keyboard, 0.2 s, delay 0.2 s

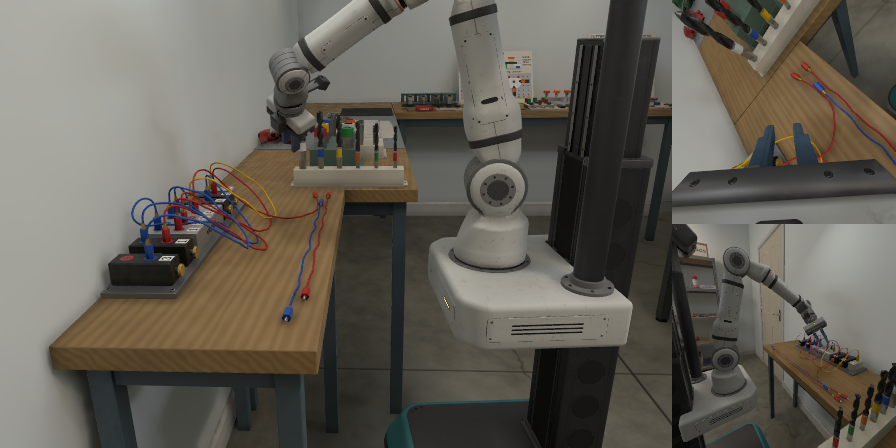R -111 229 1251, -8 75 65, 67 52 -53, 23. Base. Camera 411, -1 33 94, 100 2 0

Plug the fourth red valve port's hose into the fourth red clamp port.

> d16 f11 w25 i3 q8 l8
